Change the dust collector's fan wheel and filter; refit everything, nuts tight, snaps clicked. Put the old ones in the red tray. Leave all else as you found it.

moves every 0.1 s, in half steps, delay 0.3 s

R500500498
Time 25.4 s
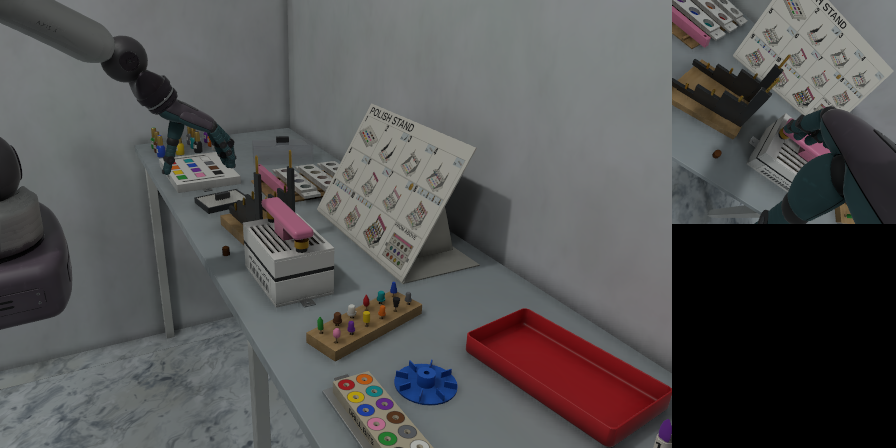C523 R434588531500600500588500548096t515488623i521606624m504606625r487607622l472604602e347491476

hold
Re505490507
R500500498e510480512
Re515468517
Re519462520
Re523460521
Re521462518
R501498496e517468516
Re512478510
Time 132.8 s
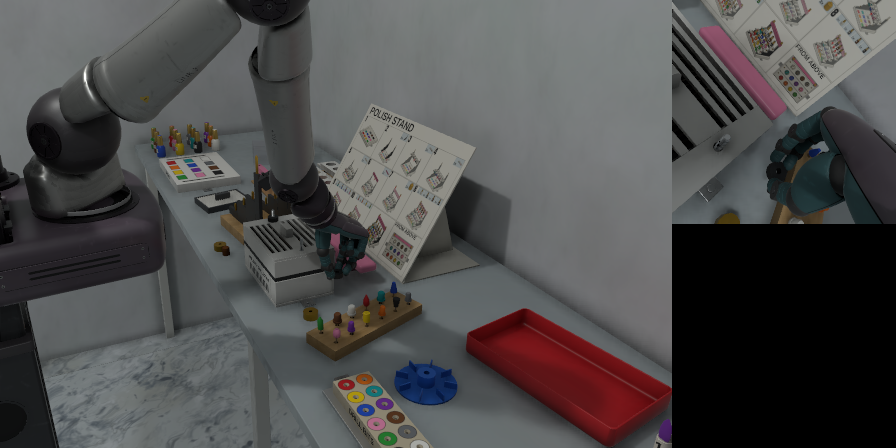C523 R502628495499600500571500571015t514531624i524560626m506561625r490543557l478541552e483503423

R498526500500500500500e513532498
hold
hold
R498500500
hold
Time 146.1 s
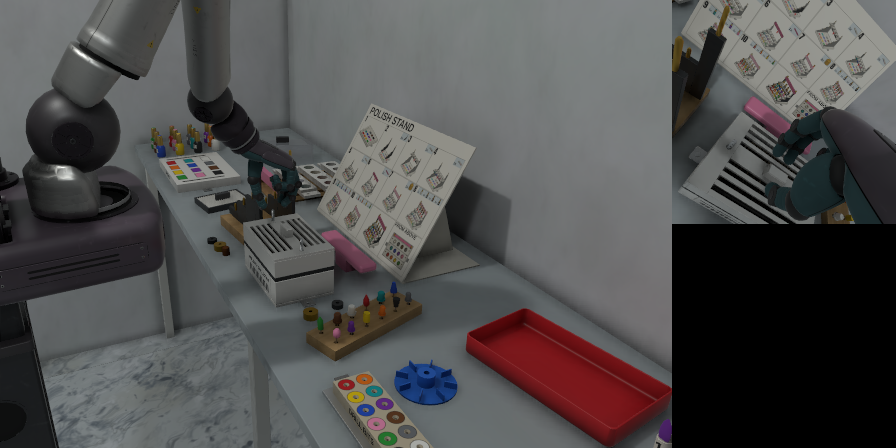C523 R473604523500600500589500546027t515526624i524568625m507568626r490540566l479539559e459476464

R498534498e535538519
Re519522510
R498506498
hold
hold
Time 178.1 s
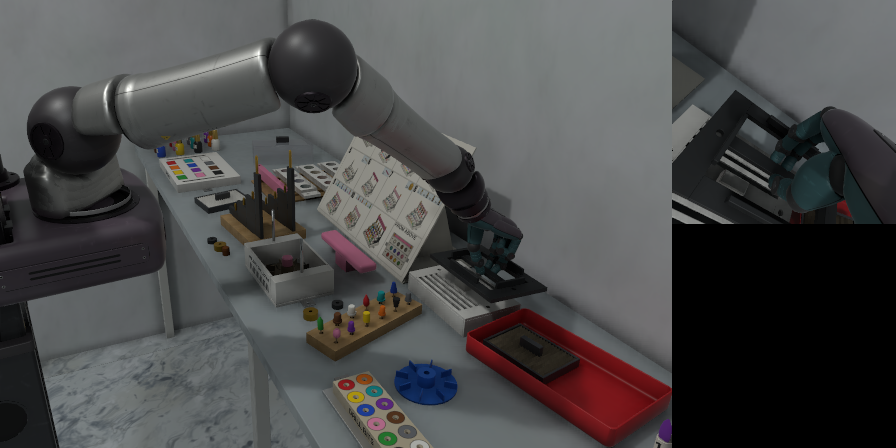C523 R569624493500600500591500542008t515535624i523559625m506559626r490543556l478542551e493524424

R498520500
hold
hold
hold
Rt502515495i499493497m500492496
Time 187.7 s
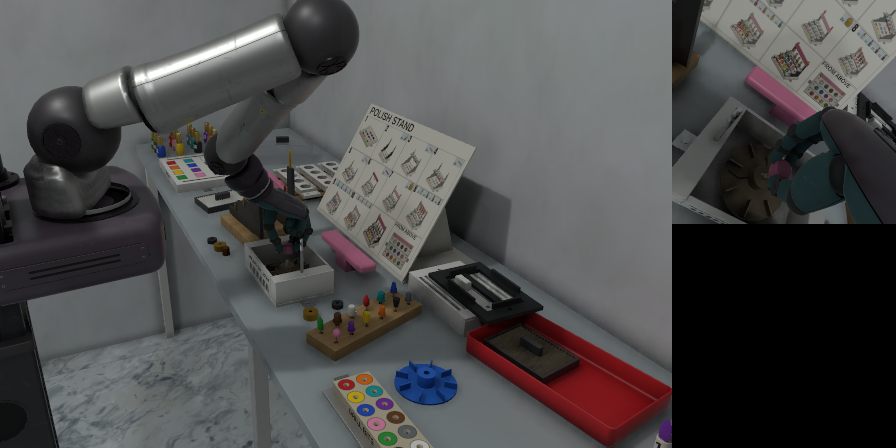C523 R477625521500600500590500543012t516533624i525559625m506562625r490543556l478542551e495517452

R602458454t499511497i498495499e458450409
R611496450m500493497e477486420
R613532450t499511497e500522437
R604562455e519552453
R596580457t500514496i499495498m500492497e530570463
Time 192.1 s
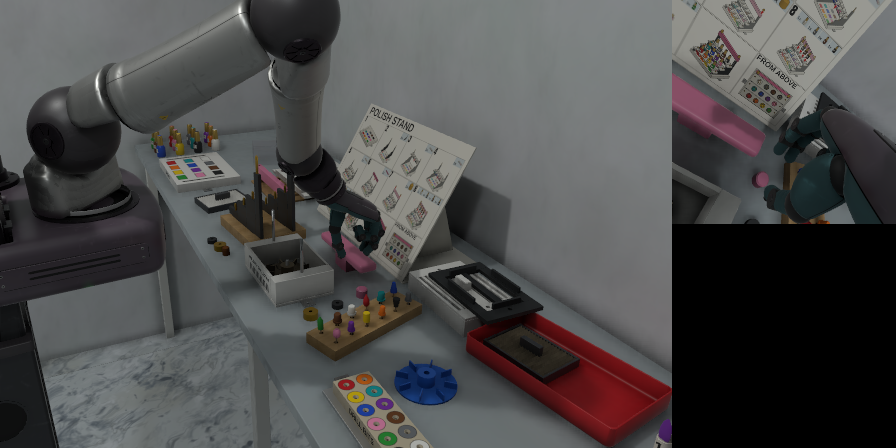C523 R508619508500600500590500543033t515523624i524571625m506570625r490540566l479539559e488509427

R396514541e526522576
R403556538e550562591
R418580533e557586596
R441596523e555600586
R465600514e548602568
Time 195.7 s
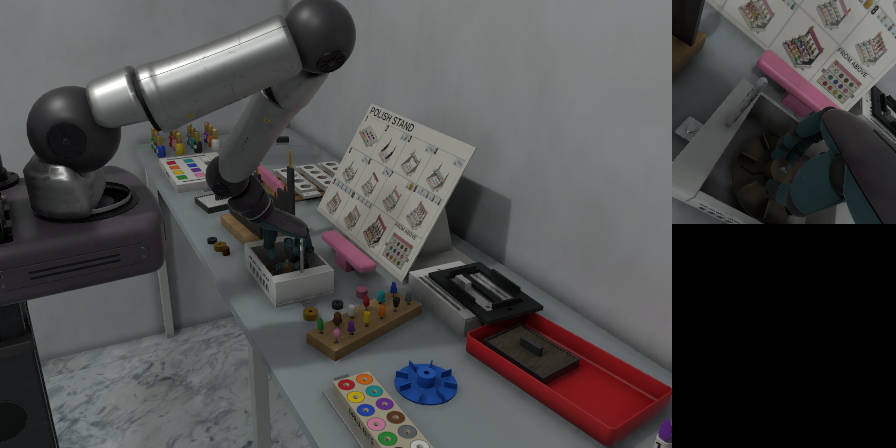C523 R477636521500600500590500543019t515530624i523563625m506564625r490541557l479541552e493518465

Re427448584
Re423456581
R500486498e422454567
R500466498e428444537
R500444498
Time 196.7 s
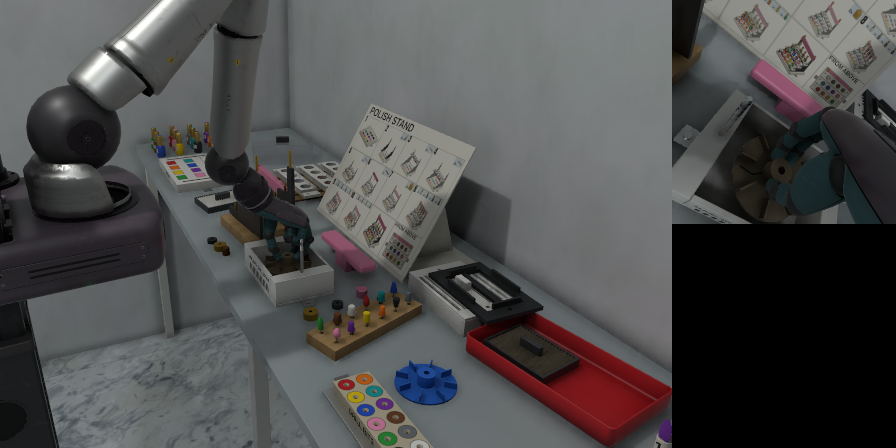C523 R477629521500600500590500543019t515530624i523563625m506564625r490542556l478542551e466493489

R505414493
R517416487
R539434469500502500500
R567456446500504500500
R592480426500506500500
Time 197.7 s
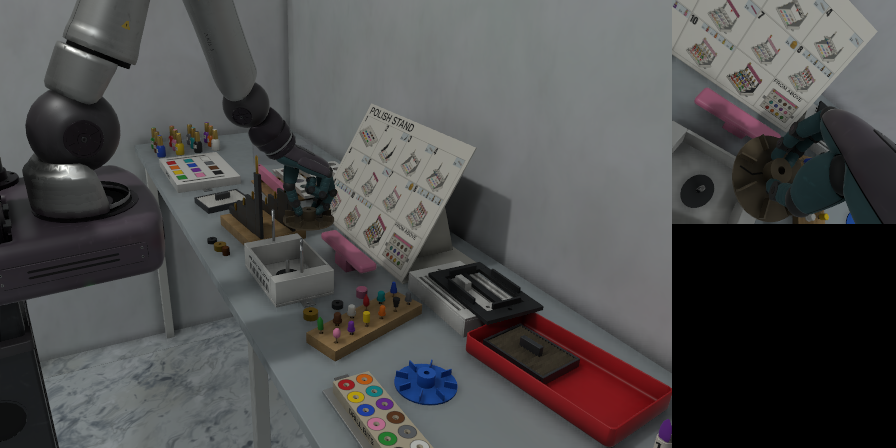C523 R490603511500600500591500541019t515530624i523563625m506564625r490542556l478542551e446471469

R611512411500506498500t502525491i498488496m500487495
R611514411500506498500t502521493i499489496m500488495
R611516411500506498500t503524492i498488496m499487495
R610518413500506500500t503520494i499490497m499489496
R608520413500506500500
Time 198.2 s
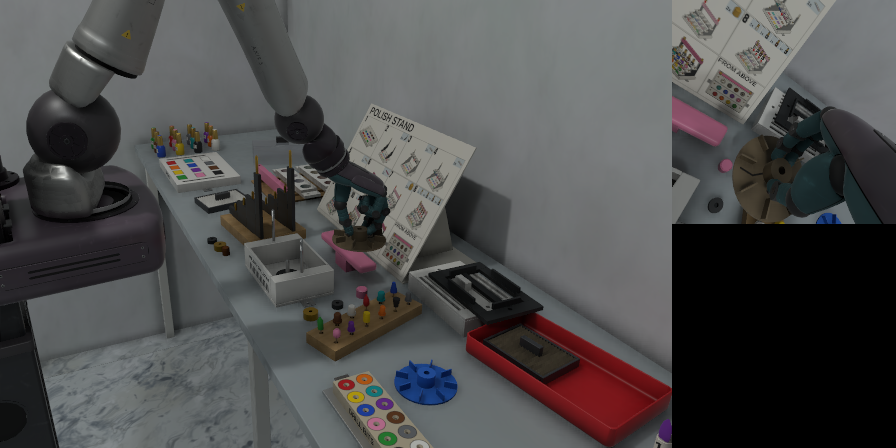C523 R513605494500600500593500537018t514530624i523562625m506564625r490543556l478542551e458475456

R610520413500506500500t503522492m500489495
R608520413500506498500t503525491i498488496m500487494
R610518413500506498500t502522492i498490496m500489495
R610518413500506498500t503524492i498488496m500487495
R610518413t503527490i498487495m499486494
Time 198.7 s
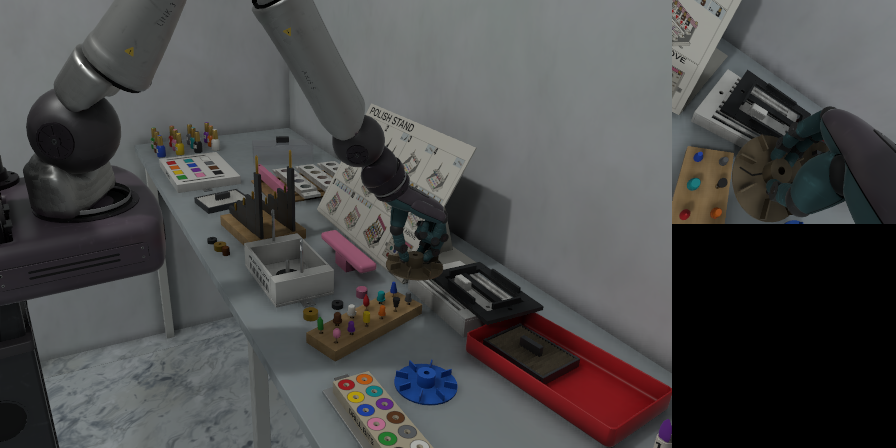C523 R536609476499600500594501533018t515529624i524562625m506564626r490543556l478542551e470483443

R608520415500506498500t504528489
R608520415i497487495
R608518415500506500500m500485493e543570476
R610518415500506500500
R610518415500506500500
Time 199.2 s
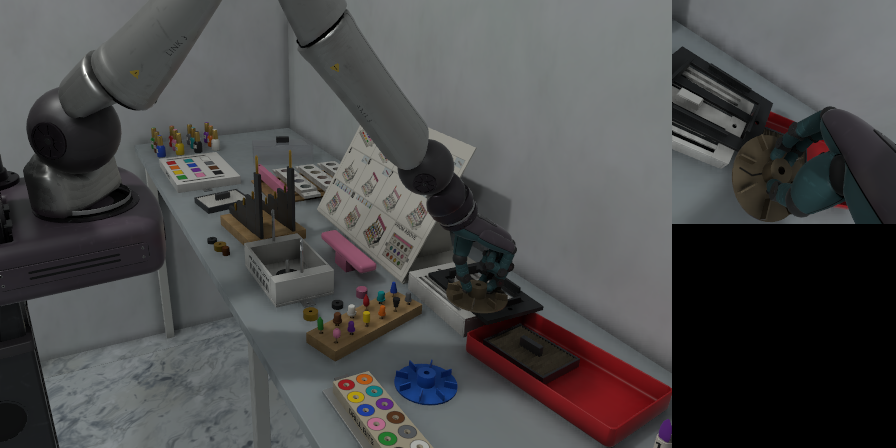C523 R559614459500600500595500530018t515530624i524562625m506564625r490543556l478542551e479494432

R608518417498506498500
R606520416498506498500
R601522422
R581530436500504498500
R553538457
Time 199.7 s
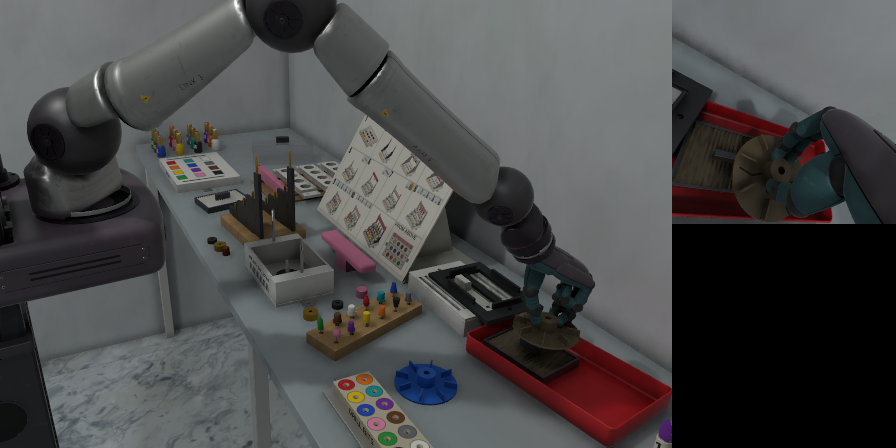C523 R582618442499600500597501526018t515530624i524562625m507564625r490543556l478542551e488510427

R527534477
R510522492
hold
hold
hold
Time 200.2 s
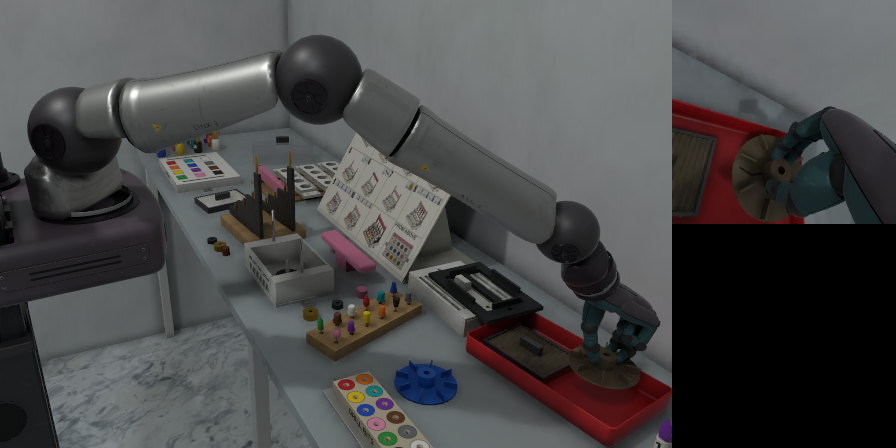C523 R597625429499600501597501524018t515530624i524562625m507564625r490543556l478542551e495529425

hold
hold
R496496501
R495496503
hold
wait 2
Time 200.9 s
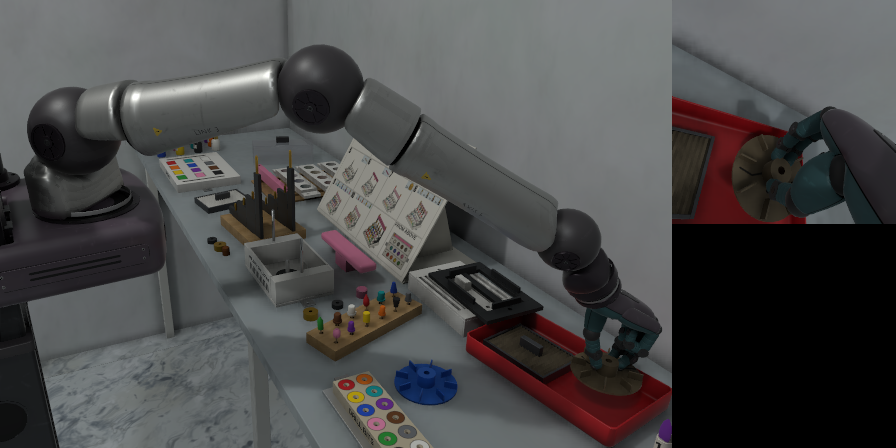C523 R598626429500600500597500524018t515530624i524562625m507564625r490543556l478542551e495530425

hold
R498518500
R498536500
R498554500
R498556500
R498548500t505528489m498485493
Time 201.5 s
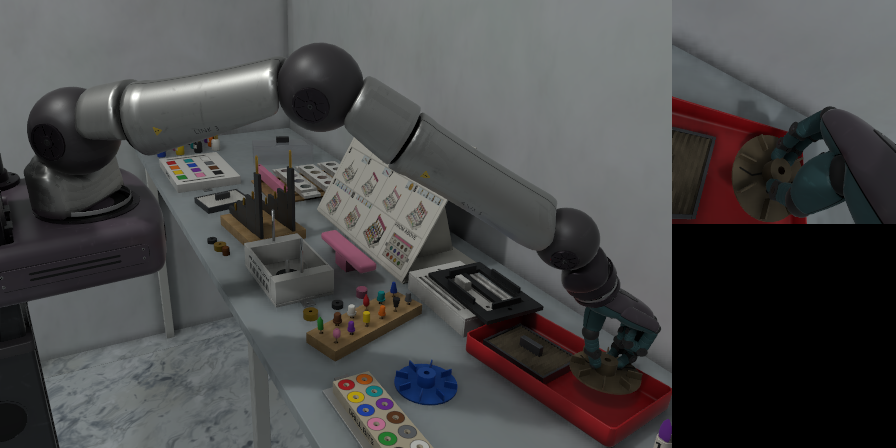C523 R598626429500600500597500524018t515530624i524562625m507564625r490543556l478542551e495530425

R496538501
R496522501
Rt503521493i499490497m500489495r499500499
Rt502520494m500490496
hold
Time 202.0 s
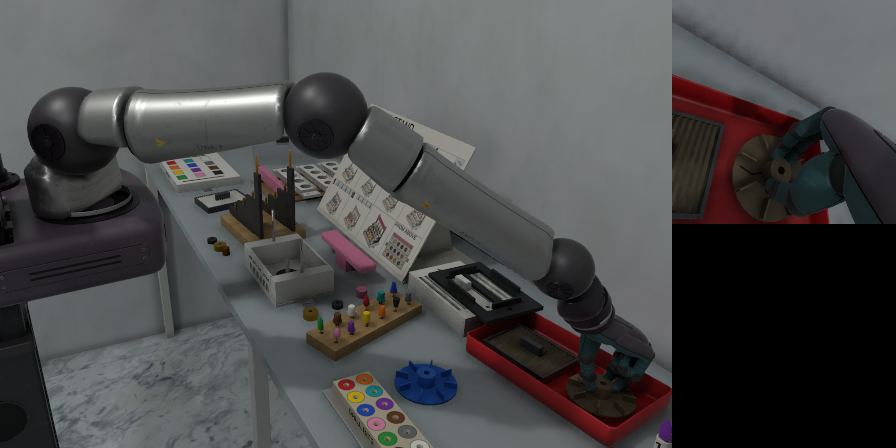C523 R598637429500600500597500524018t516530624i523562625m506563625r490543556l478542551e497539425

hold
Rt500511497i499495499m500495498
Rt500501500i499500500m501500500
Rt500498500i500502500m500502500
Rt500496500i500504500m500504500
Rt500494500i500508500m499507500r500499502l500499501
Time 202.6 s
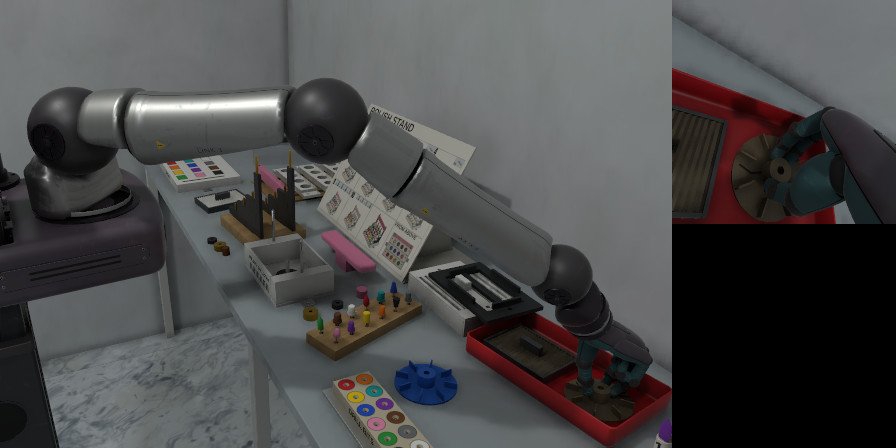C523 R598638429500600500597500524019t517529625i524563625m506563625r489543556l478542551e497540425

Rt499494500m500507500r500499504l501497503
Rt499497500i500504500m500503500r501497505l501498506
Rr500499506l501499504
Rt499501500l500500502
Rr500500504l500500502
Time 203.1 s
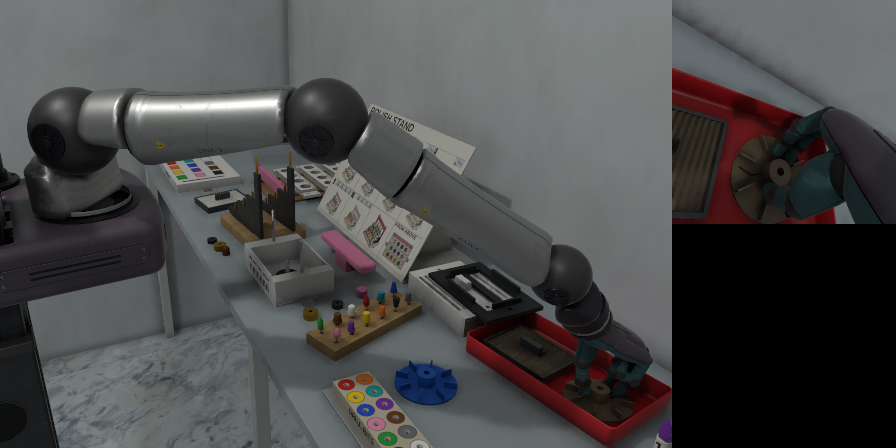C523 R598638429500600500597500524032t517523625i524570626m506571625r490542557l478541552e497540425

Rr500500502
Rr500500502
Rr500500502l500500502
hold
R498494500l501500501
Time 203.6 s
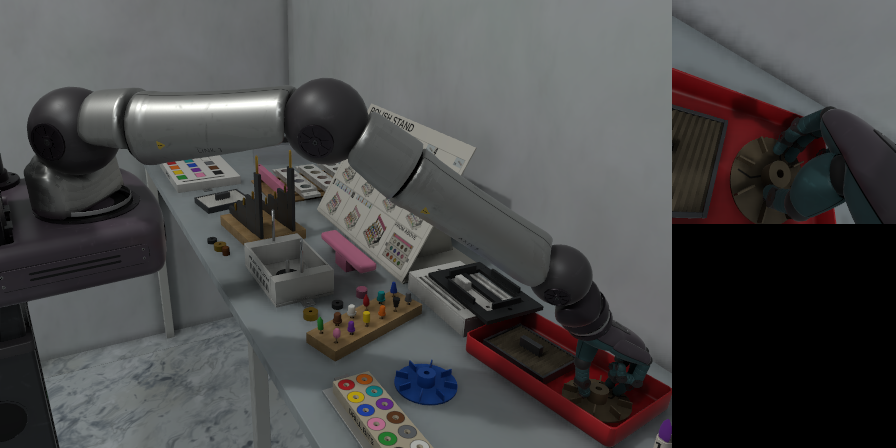C523 R598638429500600500597500524033t516523625i524571626m506571625r490540565l478540557e497540425

R498474500l501500501
R496450501
R481424503l500499501
R460416507500498500500
R424434512500494500500
R391462518500490500500
R366486521500488500500
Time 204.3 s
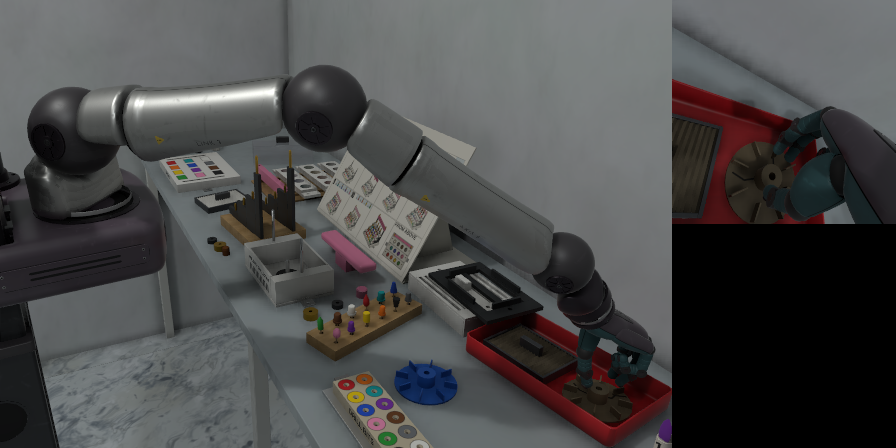C523 R597633429500600500597500524033t515523625i524571626m506571625r490540566l479539559e496534425

R355494521500486500500
R353498523500486502500
R353498523500486502500
R355500525500486502500
R355500523500488500500
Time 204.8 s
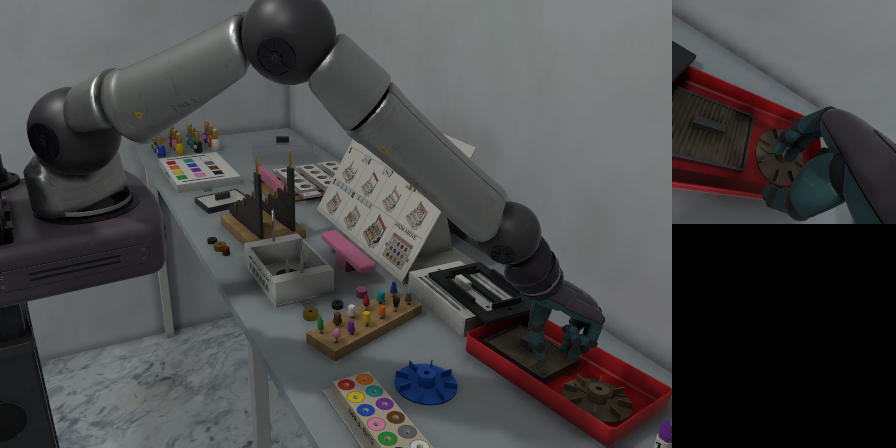C523 R577624432501600500596499529033t515523625i524571626m506571625r490540566l478539560e486513416

R361504522502488500500
R372510520502488500500
R408524515
R443536509
R475532505500498502500
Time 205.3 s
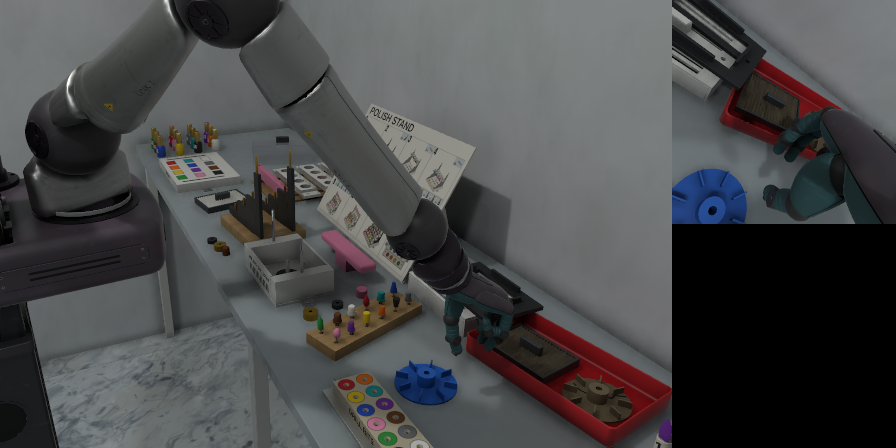C523 R548624437501600500593499538033t515523625i524571626m506571625r490540566l478539560e472504404

hold
hold
hold
hold
hold
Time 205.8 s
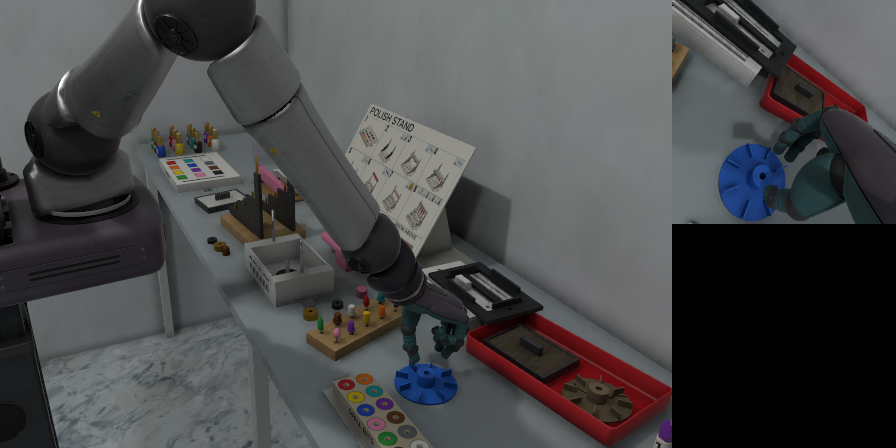C523 R536630439500600500591500541033t515523625i524571626m506571625r490540566l478539560e469506397

hold
R498500500
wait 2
R498514500
R498526502
R498538502
R498540502
R498536502
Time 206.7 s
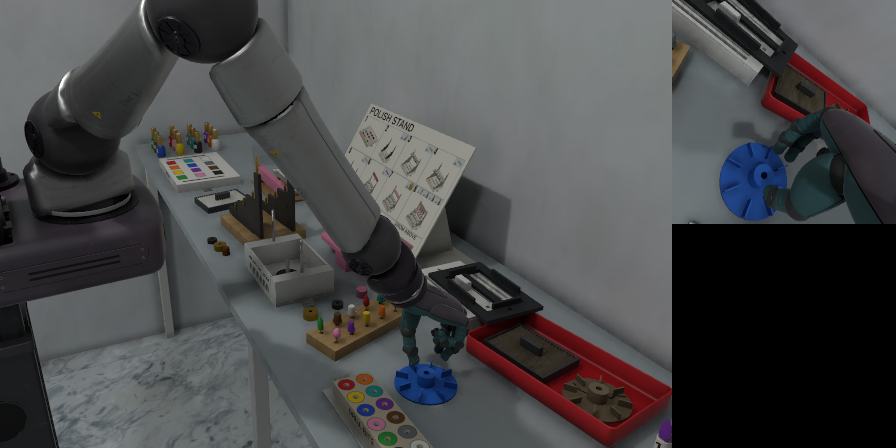C523 R536631439500600500591500541033t515523625i524571626m506571625r490540566l478539560e469506397

R498530502
R496518501
hold
R498502500
R498500500t499506500i499494500m500495500
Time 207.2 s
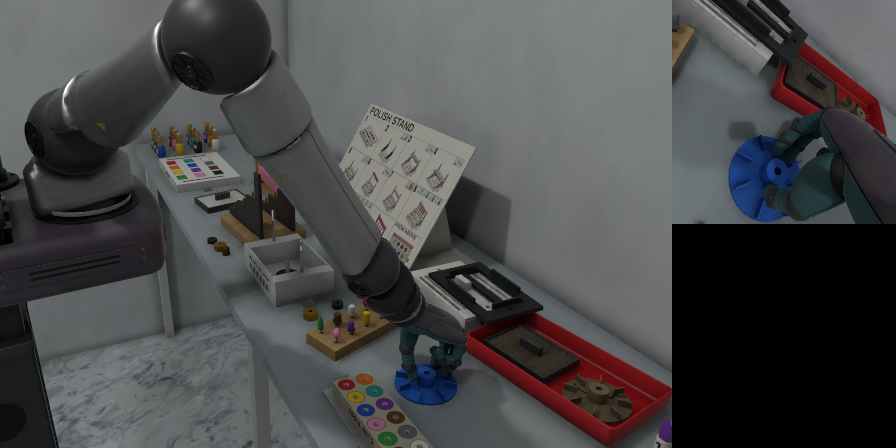C523 R536639439500600500591500541033t515523625i524571626m506571625r490540566l478539560e472513396

hold
Rt500501500i500494500m500495500
Ri500494500m500495500
Ri500494500m500495500
Ri500493500m500495500
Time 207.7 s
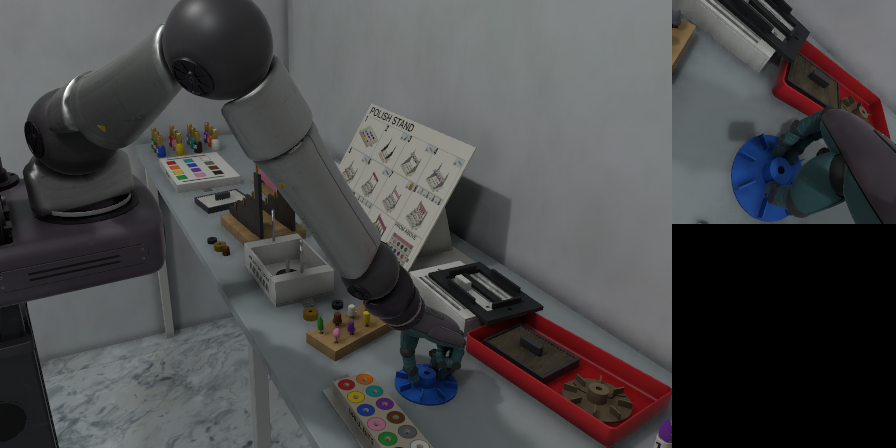C523 R536640439500600500591500541024t515528625i523566626m506567625r490540566l478539560e473514395

Ri500499500m500495500
Rt500508498i499496499m500498499
Rt502520495i498492497m499494497r500500497l501501498
Rt503530490i498487495m499490494
Rt503530489i498485494m499487494r500500497l501501497
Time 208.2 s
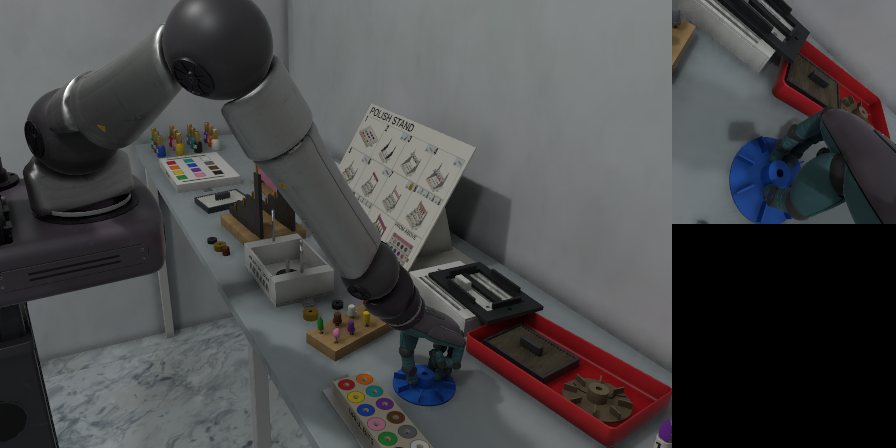C523 R536640439500600500591500541023t515523625i524561626m507561626r490540566l478539560e473514395

Rt503530490i498484494m500486494r500500497l501500497
Rt503529490i497485494r500500497
Rr500500497l500500498
Rr500500497l500500498
hold
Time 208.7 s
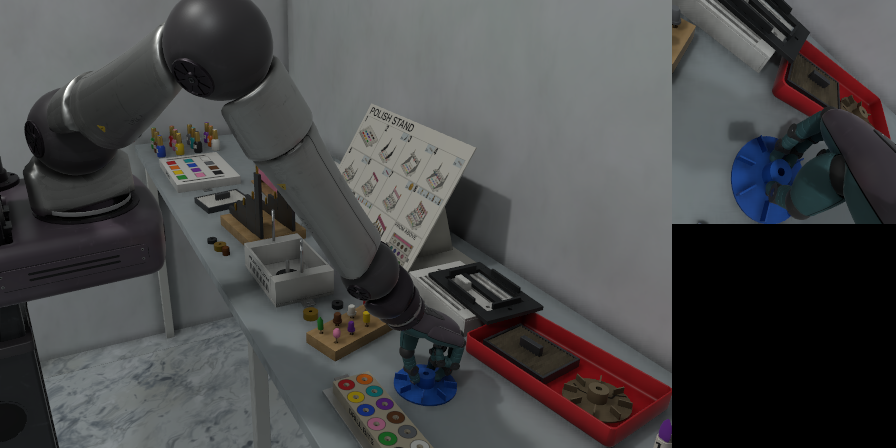C523 R536640439500600500591500541018t515527624i525559626m507562625r490540562l479540556e473515395

Rr500501497l500501498
R498488500
R498470500
R498446502t504529489m498486493r500501498l500501498
R496426501
R490416510
R479416524r499502499
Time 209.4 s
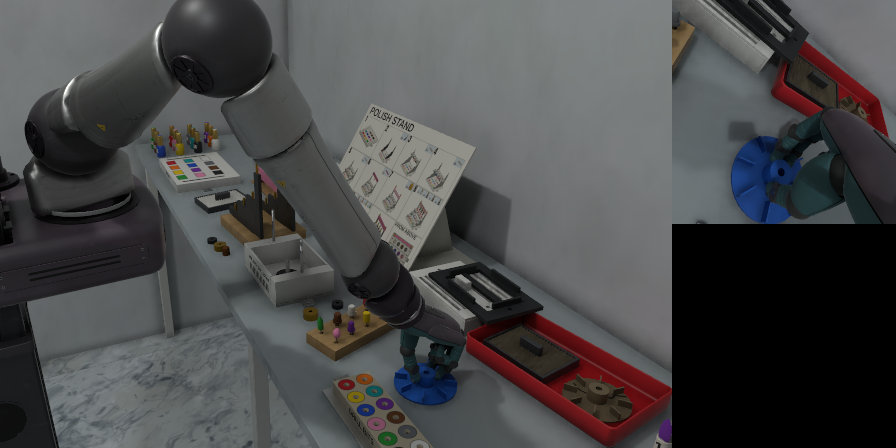C523 R536638439500600500591500541018t514527624i524560626m507562625r490541558l478541553e472513395

R462426552
R444438579
R428450600
R420456611e490440571
R417458614e490444575
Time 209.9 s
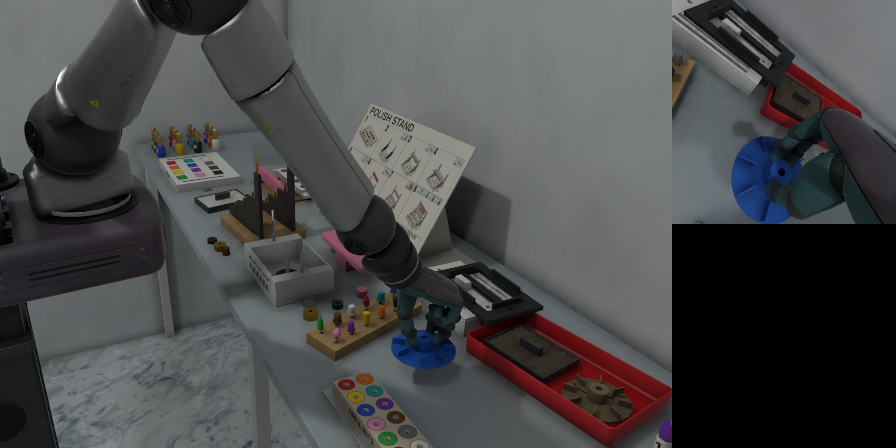C523 R533623442500600500591500541018t515528624i524560626m506562625r490543556l478542551e466499401

R417460614500498500500e488446581
R415460614
R415460614
R415462614
R417464614
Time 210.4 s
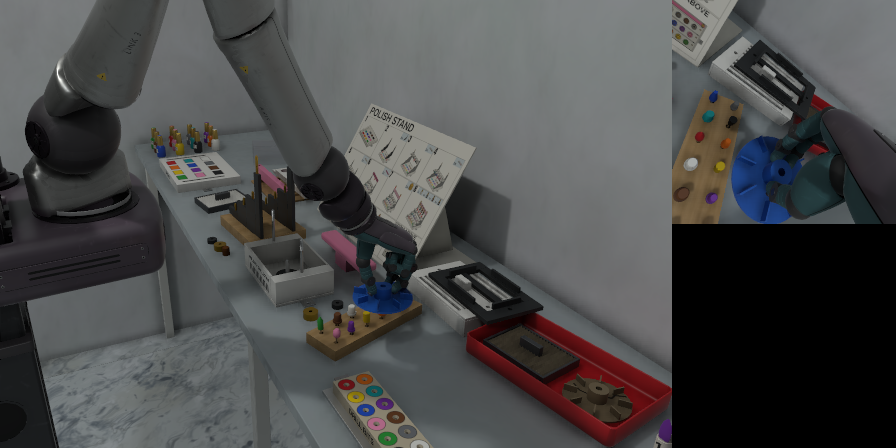C523 R518614464500600500591500541018t515528624i524560626m506562625r490543556l478542551e464486416

R417466614e471462600
R415470616
R413474616
R413478616
R415484616500498500500
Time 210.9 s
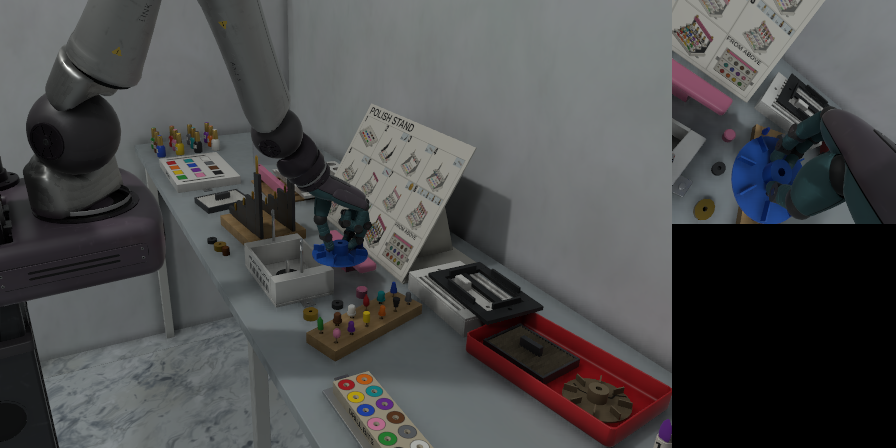C523 R501606487500600500591500542018t515528624i524560626m506562625r490543556l478542551e459476438

R415490614e495502578
R426514600
R446550571
R468586541
R486606518
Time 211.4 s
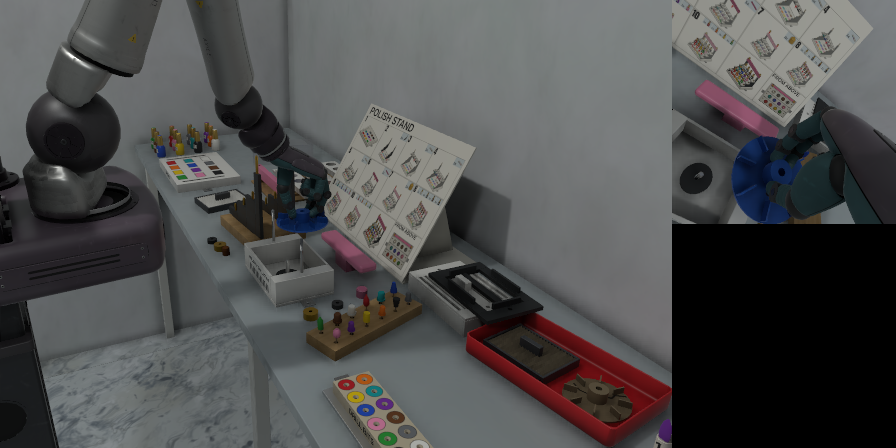C523 R484602511500600500590500543018t515528624i524560626m506562625r490543556l478542551e454473456

R495604505502500500500
R498588500
R498562498
R496534497
hold
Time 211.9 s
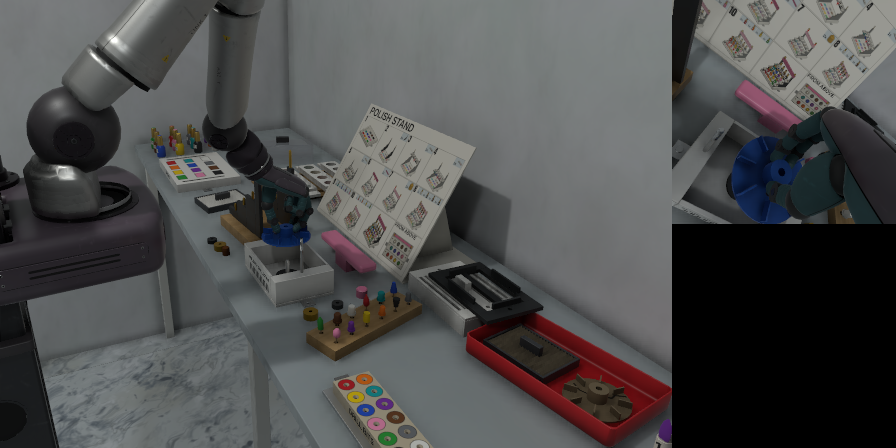C523 R477618521500600499590500543018t515528624i524560626m506562625r490543556l478542551e471488470

hold
hold
hold
hold
R500498498
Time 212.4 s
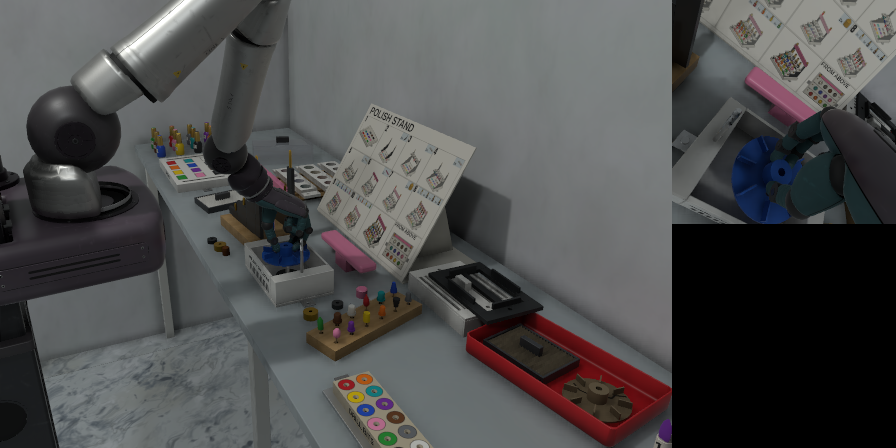C523 R477626521500600500590500543018t515528624i524560626m506562625r490543556l478542551e478496474

R501498496
hold
R501498496
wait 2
R500506502500500498500
R501514504499500496500e514522511
R499522504
R500526500
R498532498
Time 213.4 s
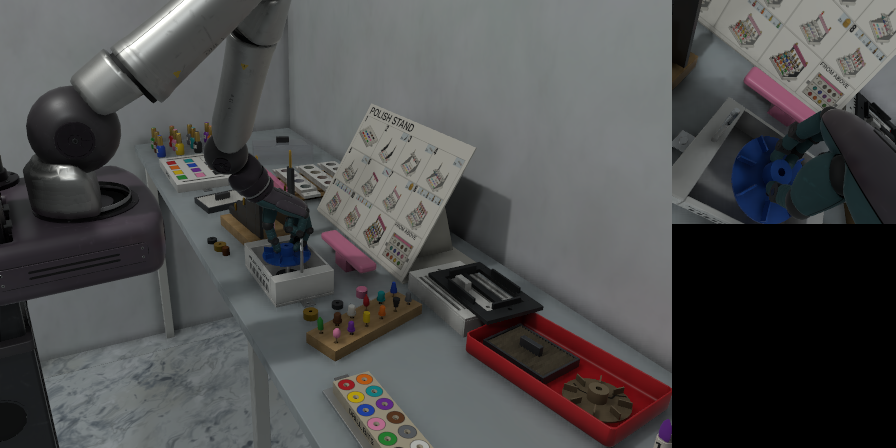C523 R477626521500600500590500543018t515528624i524560626m506562625r490543556l478542551e478496474

R498540498
R498542498
R500536498
R498522498
hold
